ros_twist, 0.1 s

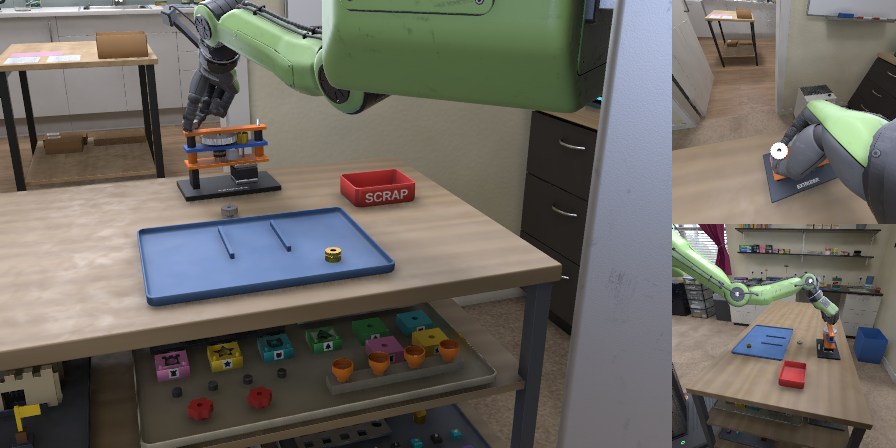R 709 -405 988, 39 24 -89, 34 -93 -11, 13, tips 14 26 124, 15 66 125, 6 43 74, -10 40 66. Base. Camera -135 445 1245, 51 -78 -36, -84 -54 -1

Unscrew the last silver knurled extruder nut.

twist: {linear: {x: -0.001, y: 0.005, z: -0.005}, angular: {x: 0.08, y: -0.21, z: -0.08}}
gripper: {position: 0.010}
thumb: {thumb_x: 0.007, thumb_y: 0.050, thumb_z: 0.001}
index: {index_x: 0.011, index_y: -0.041, index_z: -0.009}
middle: {middle_x: 0.001, middle_y: -0.001, middle_z: -0.012}
ring: {ring_x: 0.000, ring_y: 0.000, ring_z: 0.000}
cmd_vel: {linear: {x: 0.000, y: 0.000}, angular: {z: 0.00}}
